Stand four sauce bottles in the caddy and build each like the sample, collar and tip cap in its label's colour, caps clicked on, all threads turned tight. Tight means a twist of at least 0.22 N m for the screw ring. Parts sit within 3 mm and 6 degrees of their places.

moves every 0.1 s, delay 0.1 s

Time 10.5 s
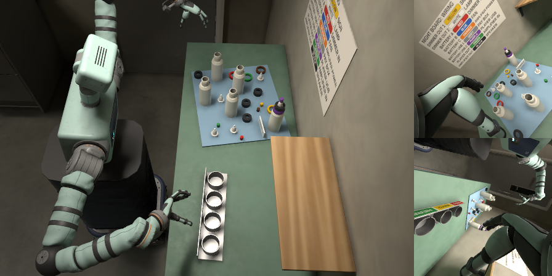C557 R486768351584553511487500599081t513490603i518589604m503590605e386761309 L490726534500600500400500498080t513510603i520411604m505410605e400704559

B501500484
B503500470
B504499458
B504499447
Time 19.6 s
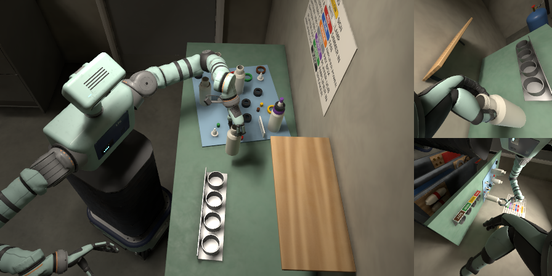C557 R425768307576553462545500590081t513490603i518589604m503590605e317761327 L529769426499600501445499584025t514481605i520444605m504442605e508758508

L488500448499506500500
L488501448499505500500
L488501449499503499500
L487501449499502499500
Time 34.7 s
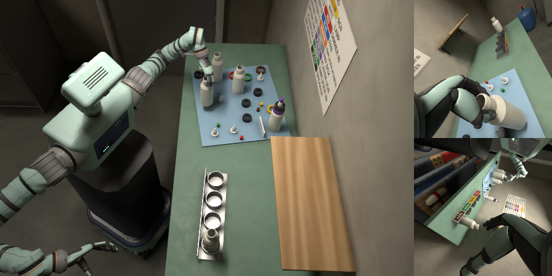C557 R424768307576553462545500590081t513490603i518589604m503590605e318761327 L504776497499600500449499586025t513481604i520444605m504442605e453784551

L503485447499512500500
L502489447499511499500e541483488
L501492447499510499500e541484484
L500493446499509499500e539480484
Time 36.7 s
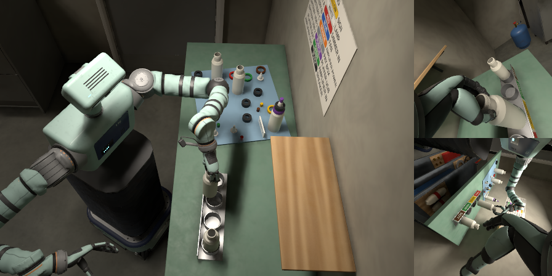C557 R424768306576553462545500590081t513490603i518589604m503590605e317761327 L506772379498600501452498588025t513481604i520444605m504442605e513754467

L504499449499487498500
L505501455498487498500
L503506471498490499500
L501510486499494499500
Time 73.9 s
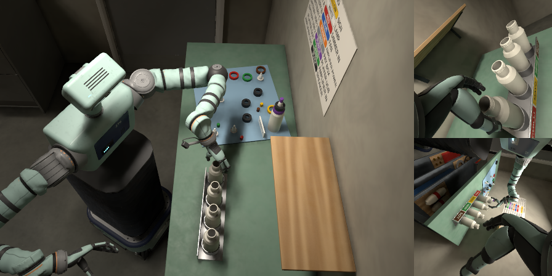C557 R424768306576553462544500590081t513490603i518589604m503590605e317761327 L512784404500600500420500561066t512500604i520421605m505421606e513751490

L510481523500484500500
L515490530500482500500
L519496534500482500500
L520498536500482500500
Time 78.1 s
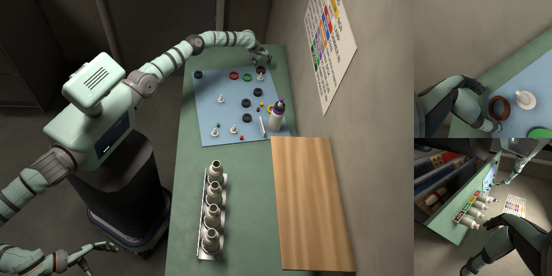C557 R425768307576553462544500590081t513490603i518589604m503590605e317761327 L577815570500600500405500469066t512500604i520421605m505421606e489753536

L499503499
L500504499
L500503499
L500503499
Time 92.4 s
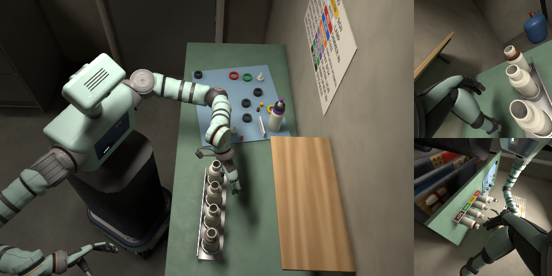C557 R424768306576553462544500590081t513490603i518589604m503590605e317761327 L524779386500600499448501585066t512500605i520421605m506421605e513764475

L518512563501503500500
L517513563501502500500
L516513562501501501500
L515514562501501501500
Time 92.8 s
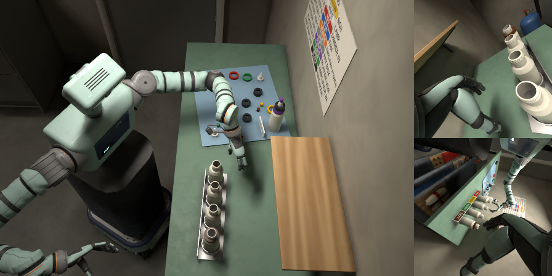C557 R424768307576553462544500590081t513490603i518589604m503590605e317761327 L533785416500600500451500587066t512500605i520421605m506421605e510767502

L514515562e476503553
L514515562e473501549
L513515563e471497546
L512516563e469494543
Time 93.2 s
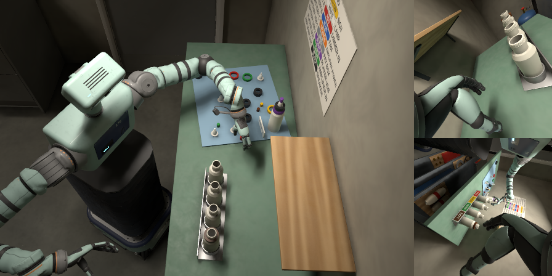C557 R424768307576553462544500590081t513490603i518589604m503590605e317761327 L539791440500600500451500587066t512500605i520421605m506421605e498766525

L512516562501498500500e469495537
L512515562e469500531
L511515563501498501500e470505526
L511514563501497500500
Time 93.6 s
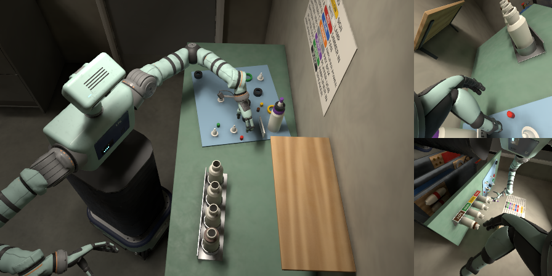C557 R424768307576553462544500590081t513490603i518589604m503590605e317761327 L545799470500600499449500586066t512500605i520421605m506421605e484767539

L510514563501496500500
L509514564501495500500
L509513564501495500500
L509512564501495500500
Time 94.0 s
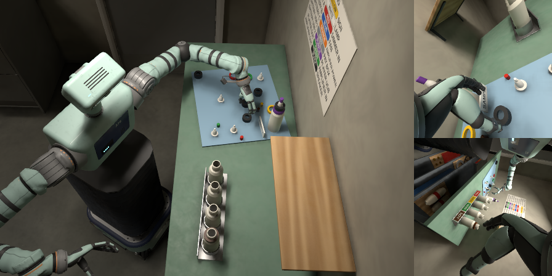C557 R424768307576553462544500590081t513490603i518589604m503590605e317761327 L549804494500600499444501583066t512500605i520421605m506421605e473772546

L508512564501495500500
L507511564501494501500
L507510565502493501500
L507509565502493500500
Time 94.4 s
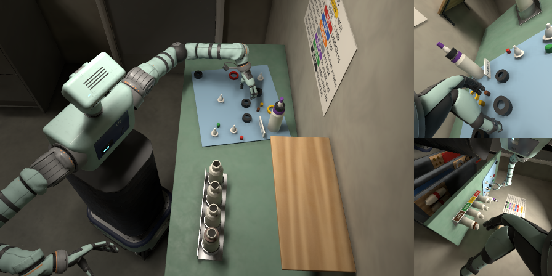C557 R424768307576553462544500590081t513490603i518589604m503590605e317761327 L553809522499600499437500578066t512500605i520421605m506421605e470774548

L506508565501492500500
L505507562501492500500
L504506554502493500500
L503505544502494500500
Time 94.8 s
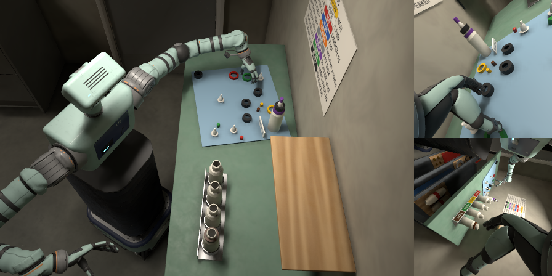C557 R425768307576553462544500590081t513490603i518589604m503590605e317761327 L557813551499600499429500570066t512500605i520421605m506421605e474773545

L501504530501495500500
L500503517
L499501508
hold
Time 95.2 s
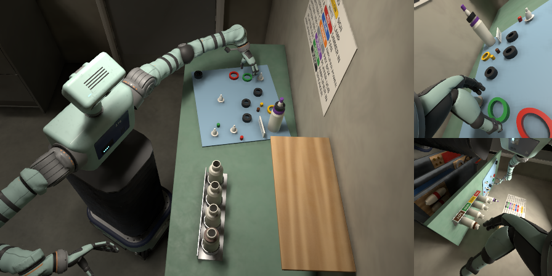C557 R425768307576553462544500590081t513490603i518589604m503590605e317761327 L557814557499600499427500568066t512500605i520421605m506421605e478772543

hold
L499499500
L499501500
L500507499
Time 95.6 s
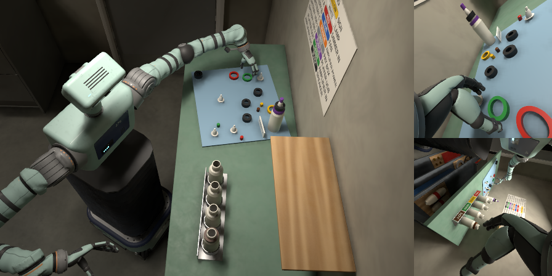C557 R425768307576553462544500590081t513490603i518589604m503590605e317761327 L557815557499600500427500568066t512500605i520421605m506421605e478772543

L501513499501500499500
L500516499
L499516500
L499513500
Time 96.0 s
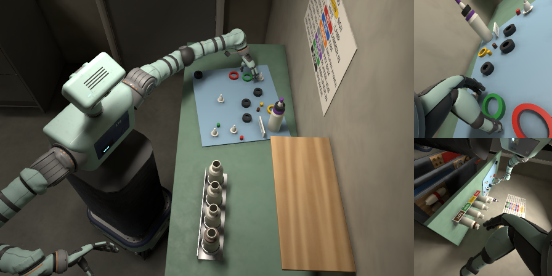C557 R425768307576553462544500590081t513490603i518589604m503590605e317761327 L558822557500600501427500568066t512500605i520421605m506421605e478776542

L499508500
L499503500
hold
hold
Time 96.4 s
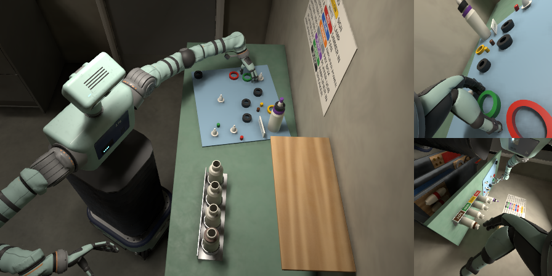C557 R425768307576553462544500590081t513490603i518589604m503590605e317761327 L558825557500600501427500568064t512499604i520422605m506422605e479777541

hold
Lt500498500i500502500m500502500
Lt500495500i500506500m500505500
Lm500505500
Lt500495500i500506500m500505500
Lt500495500i500506500m500505500
Lt500495500i500506500m500505500
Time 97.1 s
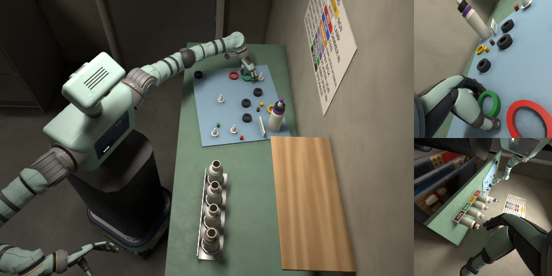C557 R425768307576553462544500590081t513490603i518589604m503590605e317761327 L558825557500600501427500568051t512493605i520430605m506429605e479777541

Lt500496500i500505500m500505500
Lt500496500i500505500m500505500
Lt500501500i500500501m500505500
Lt500498500i500501500m500501500
Lt501490500i500504500m500502500
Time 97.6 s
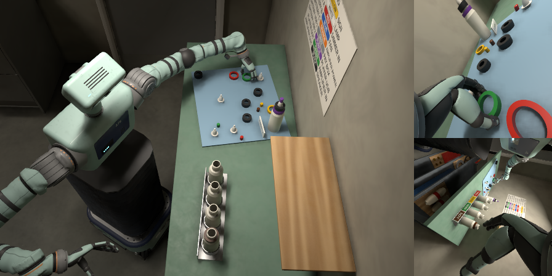C557 R425768307576553462544500590081t513490603i518589604m503590605e317761327 L558825557500600501427500568048t512493605i520433606m506433605e479777541

Lt501483499i499507499m500504499
Lt501482498i499508499m499507499
Lt501482497i499509498m499508498
L499498500i499510498m500509498
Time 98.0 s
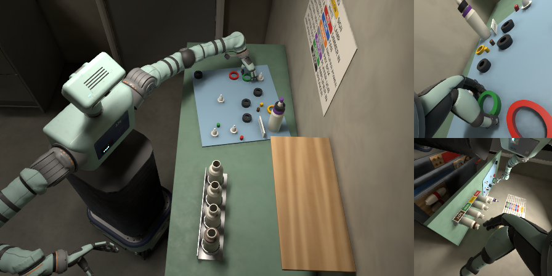C557 R425768307576553462544500590081t513490603i518589604m503590605e317761327 L558825557500600501427500568045t512490605i520433605m505433605e479777541

L499491496500501500500i499510499
L499482491499504500500
L498477479499507500500
L498475464500510500500
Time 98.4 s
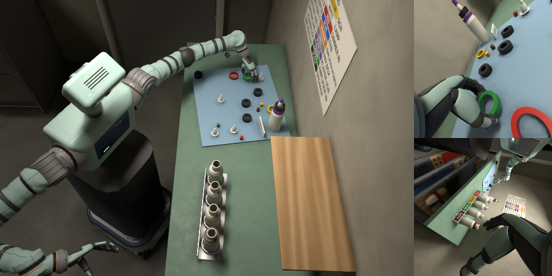C557 R425768307576553462544500590081t513490603i518589604m503590605e317761327 L558817550500600500432500574044t512490604i520433605m506433605e477775542

L497475456500512500500
L496476453499512500500
L496477452499511500500
L495478452499510500500
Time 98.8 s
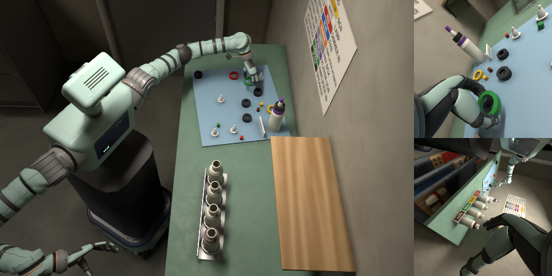C557 R425768307576553462545500590081t513490603i518589604m503590605e317761327 L557809531500600501444499583044t512490604i520433605m506433605e475774545

L494479452499510501500
L494480451499509501500
L494480450499508500500
L493481450499508500500
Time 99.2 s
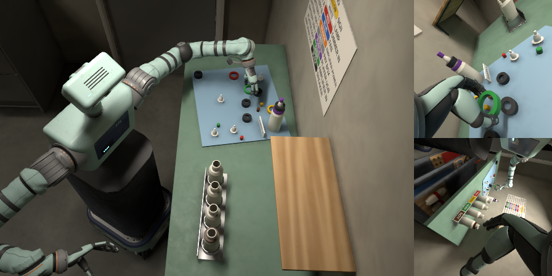C557 R425768307576553462545500590081t513490603i518589604m503590605e317761327 L554800510500600501456499590044t512490604i520433605m506433605e477770544

L492482450499507500500
L492482450498506500500
L492483450498506500500
L491483450499505500500
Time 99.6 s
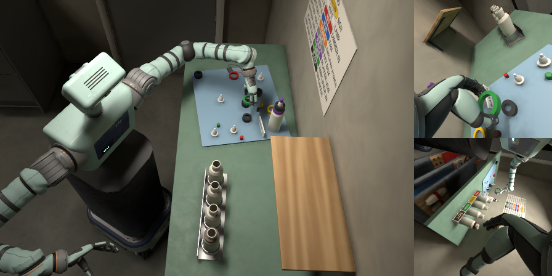C557 R424768307576553462545500590081t513490603i518589604m503590605e317761327 L551794488500600501465499594044t512490604i520433605m506433605e482766541

L490484450499504500500
L490485450499503500500e518495485
L490485450499502499500
L489486450498502499500
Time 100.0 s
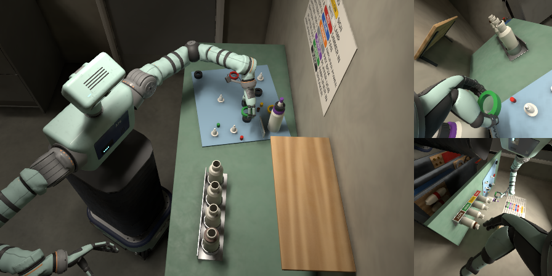C557 R425768307576553462545500590081t513490603i518589604m503590605e317761327 L546788465500600501470499595044t512490604i520433605m506433605e490762535

L488486450
L488487449
L488488449499500500500
L487488449499499500500e523505467
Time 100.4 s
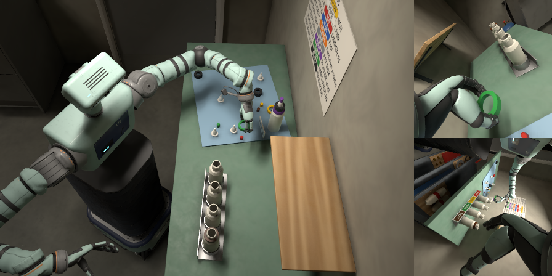C557 R424768307576553462545500590081t513490603i518589604m503590605e317761327 L541783443500600501471499596044t512490604i520433605m506433605e499761524

L486489450499498500500e522506464
L486489450499497499500
L485490449499497499500
L484491450499496500500
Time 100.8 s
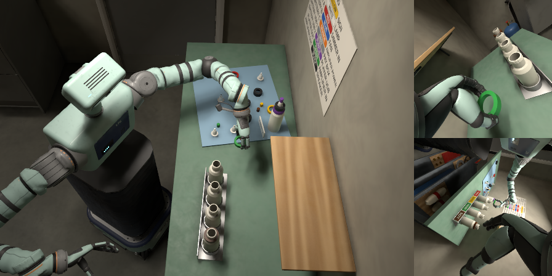C557 R424768307576553462545500590081t513490603i518589604m503590605e317761327 L535779421500600501467499594044t512490604i520433605m506433605e508762507

L484492450499495500500
L483492450499494499500
L482493451499494499500
L481495451499493500500e506499452
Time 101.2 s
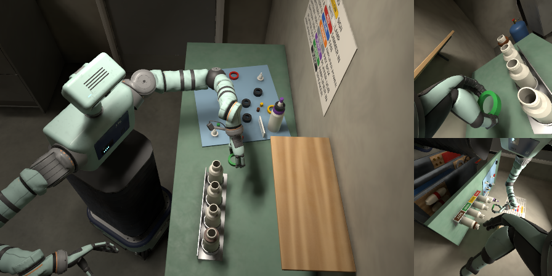C557 R424768307576553462545500590081t513490603i518589604m503590605e317761327 L527777399500600501459499591044t512490604i520433605m506433605e513760488

L480496451498493500500
L480496451499492499500
L479497452499491499500
L477500453499490499500
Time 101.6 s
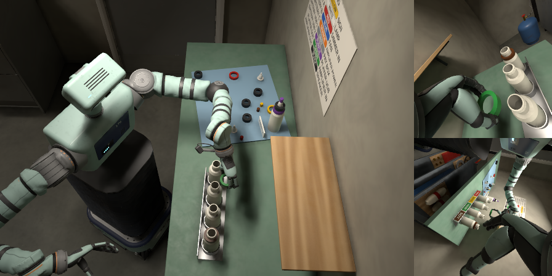C557 R424768306576553462545500590081t513490603i518589604m503590605e317761327 L519776377499600501449499586044t512490604i520433605m506433605e513757466

L477502456499490499500
L478503461499490499500
L484506472499492499500
L490508485499495500500
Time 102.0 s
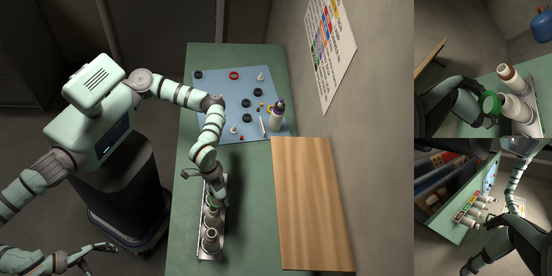C557 R424768306576553462545500590081t513490603i518589604m503590605e317761327 L509779359500600501436499577044t512490604i520433605m506433605e508755449

L496505495
L499500500499499500500
hold
L499498501499500499500
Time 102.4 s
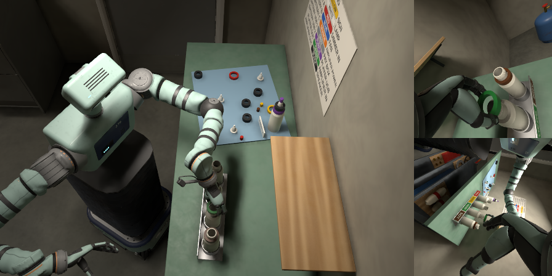C557 R424768307576553462544500590081t513490603i518589604m503590605e317761327 L509780358500600500435500576044t512490604i520433605m506433605e507755447

hold
hold
hold
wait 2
L500498503
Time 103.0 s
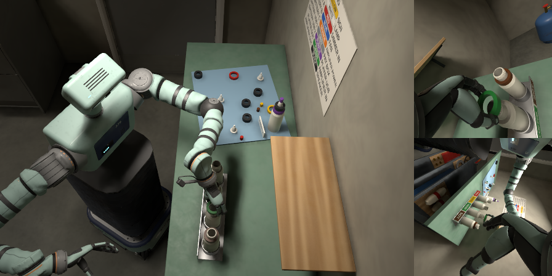C557 R424768306576553462544500590081t513490603i518589604m503590605e317761327 L509780358500600500435500576044t512490604i520433605m506433605e507755447

hold
hold
hold
L499499503
L498499503
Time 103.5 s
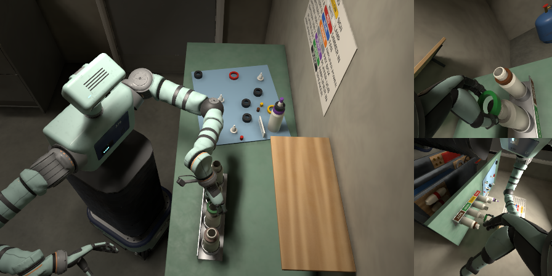C557 R424768306576553462544500590081t513490603i518589604m503590605e317761327 L508780359500600500435500576044t512490604i520433605m506433605e508756448

L498501503
L499503502
L499503502
L499504502
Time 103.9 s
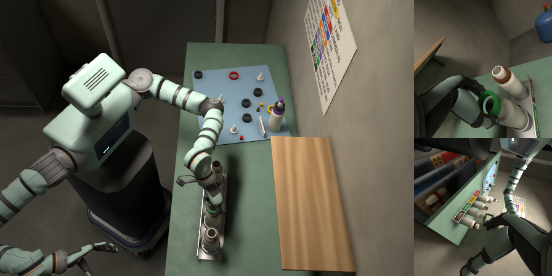C557 R424768306576553462544500590081t513490603i518589604m503590605e317761327 L508782359500600500435500576044t512490604i520433605m506433605e508756448

L500504501
L500504501
L499504502
L499504502
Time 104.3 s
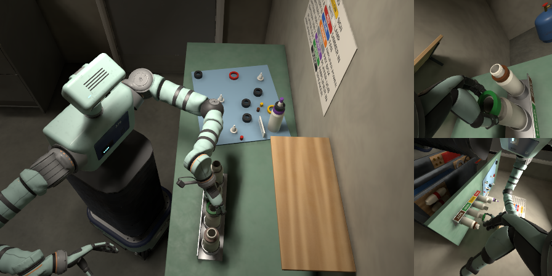C557 R424768306576553462544500590081t513490603i518589604m503590605e317761327 L508784359500600500435500576044t512490604i520433605m506433605e508758449

L500504501
L500504501
L499504502
L499504502
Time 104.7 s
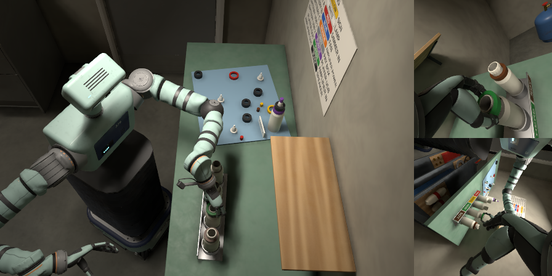C557 R424768306576553462544500590081t513490603i518589604m503590605e317761327 L508787359500600500435500576044t512490604i520433605m506433605e508760449

L500504502
L500504502
L499504501
L499503501
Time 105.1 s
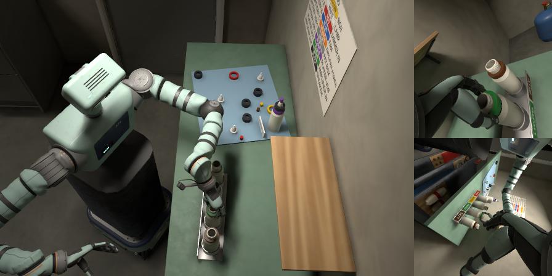C557 R424768306576553462544500590081t513490603i518589604m503590605e317761327 L508790359500600500435500576044t512490604i520433605m506433605e508761449

L500502502
L500502502
L500502501
L499501501
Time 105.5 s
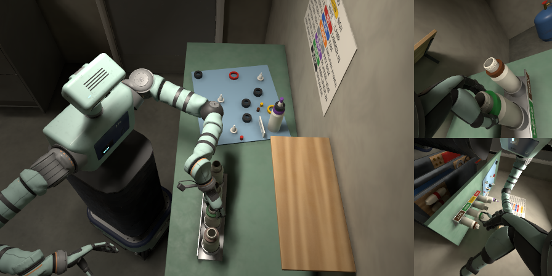C557 R424768306576553462544500590081t513490603i518589604m503590605e317761327 L508791359500600500435500576044t512490604i520433605m506433605e508762449

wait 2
Lt501485499i499509499m500507499
Lt500493500i500504500m500503500
Lt500501500i500499500m500499500
hold
Lt500501500i500498500m500498500
